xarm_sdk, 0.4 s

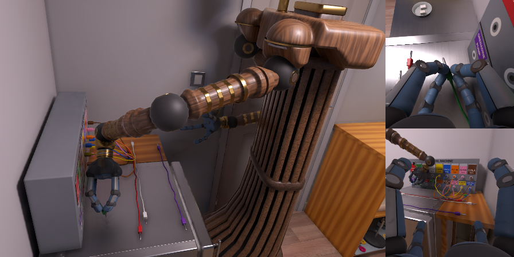R 318 -180 155, 88 45 17, 44 -59 -68, 195, tips 0 -110 179, 109 0 179, 0 109 179, -109 0 179. L 679 400 77, -8 71 -70, 64 57 51, 14, tips 0 15 175, 15 0 175, 5 -18 177, -19 3 176. Base. Camera 485 1170 810, -11 -88 -45, -99 7 10
right.set_servo_cartesian([318.2, -180.3, 155.1, -75.9, -45.6, -72.9])
right.set_gripper_position(850)
right.move_thumb(0.0, -109.6, 178.9)
right.move_index(109.4, 0.0, 179.0)
right.move_middle(0.0, 109.4, 179.0)
right.move_ring(-109.4, 0.0, 179.0)
left.set_servo_cartesian([679.2, 400.0, 76.5, 143.7, -30.3, 151.9])
left.set_gripper_position(59)
left.move_thumb(0.0, 15.2, 175.2)
left.move_index(15.2, 0.1, 175.1)
left.move_middle(5.0, -18.1, 176.5)
left.move_ring(-19.3, 3.3, 176.5)
base.move(0.0, 0.0, 0.0)

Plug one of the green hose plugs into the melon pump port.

right.set_servo_cartesian([318.0, -180.3, 155.2, -75.8, -45.5, -73.0])
left.set_servo_cartesian([652.7, 418.0, 120.6, 143.5, -30.8, 151.9])
left.set_gripper_position(0)
left.move_thumb(0.0, 14.7, 175.0)
left.move_index(12.2, -0.3, 173.6)
left.move_middle(0.4, -11.6, 173.4)
left.move_ring(-11.9, 0.2, 173.2)
base.move(0.2, 0.0, 0.0)
